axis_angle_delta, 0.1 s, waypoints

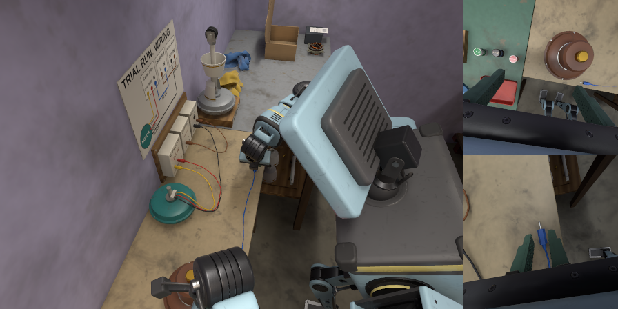R 440 -338 46, 3 -47 -88, -100 -4 -1, 24. L 453 295 298, 25 0 -97, -1 -100 0, 110. Base. Camera 346 452 922, 16 -67 -72, -98 -22 -2

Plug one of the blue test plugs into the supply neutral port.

right position: 0.0 0.1 -1.5; rotation: -0.03 -0.02 1.00 0.4
left position: 0.0 0.0 0.0
base: 0.0 0.0 0.0
